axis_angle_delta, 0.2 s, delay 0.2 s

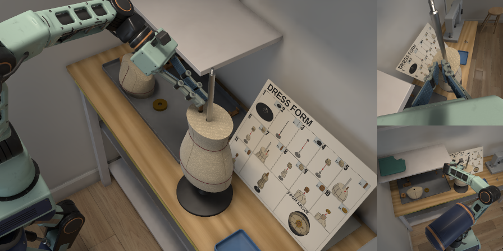R 493 -197 373, 38 -68 -62, -87 -49 0, 10. Base. Camera 22 -837 1168, 38 54 -75, 83 -56 1

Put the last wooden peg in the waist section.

position: 0.0 0.0 -1.1; gripper: 0.0
base: 0.0 0.0 0.0
